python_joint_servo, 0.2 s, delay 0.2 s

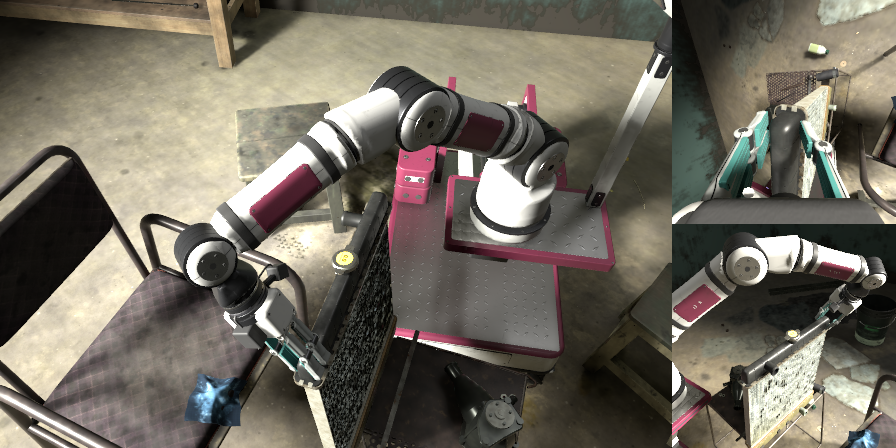R joints 49 48 7 60 21 90 -37, 837 -343 884, 10 51 -85, -15 -84 -52, 40. Torso joints 232. Camera 1231 -218 1696, -63 -12 -77, -17 98 -1
arm.servo_j([0.852, 0.834, 0.125, 1.055, 0.364, 1.568, -0.638])
arm.gripper.move(0.040)
torso.move(0.232)

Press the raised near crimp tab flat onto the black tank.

arm.servo_j([0.852, 0.833, 0.125, 1.046, 0.364, 1.579, -0.633])
arm.gripper.move(0.050)
